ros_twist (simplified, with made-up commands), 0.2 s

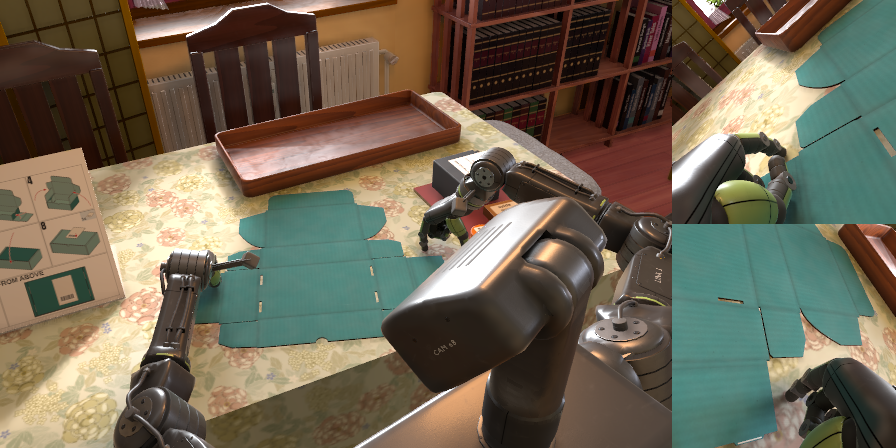R 525 -391 773, -14 -5 -99, 93 35 -15, 56, tips 15 -2 125, 15 95 125, 6 44 74, -10 41 66, -21 39 60. L 724 46 749, 17 -7 -98, -92 34 -18, 0, tips 33 -78 94, 29 -110 121, 5 -40 64, -10 -37 59, -22 -37 54. Base. Camera -176 300 1544, 69 -43 -58, -55 -83 -5

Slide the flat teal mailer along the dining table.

right_twist: {linear: {x: -0.001, y: 0.000, z: -0.006}, angular: {x: 0.00, y: 0.00, z: 0.00}}
right_gripper: {position: 0.056}
right_thumb: {thumb_x: 0.000, thumb_y: 0.000, thumb_z: 0.000}
right_index: {index_x: 0.000, index_y: 0.000, index_z: 0.000}
right_middle: {middle_x: 0.000, middle_y: 0.000, middle_z: 0.000}
right_ring: {ring_x: 0.000, ring_y: 0.000, ring_z: 0.000}
right_little: {little_x: 0.000, little_y: 0.000, little_z: 0.000}
left_twist: {linear: {x: -0.001, y: 0.001, z: -0.006}, angular: {x: 0.00, y: 0.00, z: 0.00}}
left_gripper: {position: 0.000}
left_thumb: {thumb_x: 0.000, thumb_y: 0.000, thumb_z: 0.000}
left_index: {index_x: 0.000, index_y: 0.000, index_z: 0.000}
left_middle: {middle_x: 0.000, middle_y: 0.000, middle_z: 0.000}
left_ring: {ring_x: 0.000, ring_y: 0.000, ring_z: 0.000}
left_little: {little_x: 0.000, little_y: 0.000, little_z: 0.000}
cmd_vel: {linear: {x: 0.000, y: 0.000}, angular: {z: 0.00}}
